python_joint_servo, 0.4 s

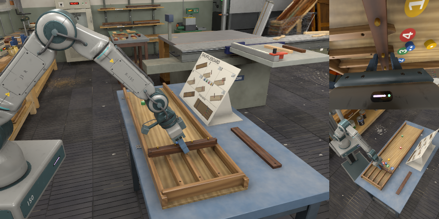R joints -11 37 3 102 -3 15 1, 655 144 907, 42 11 -90, -26 97 0, 36. Torso joints 519. Base. Camera 604 -629 1419, -2 91 -42, 100 0 -3
arm.servo_j([-0.199, 0.650, 0.045, 1.784, -0.053, 0.263, 0.012])
arm.gripper.move(0.036)
torso.move(0.519)
base.move(0.000, 0.000, 0.000)

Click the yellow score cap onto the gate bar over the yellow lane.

arm.servo_j([-0.214, 0.575, 0.053, 1.767, -0.052, 0.354, 0.014])
arm.gripper.move(0.040)
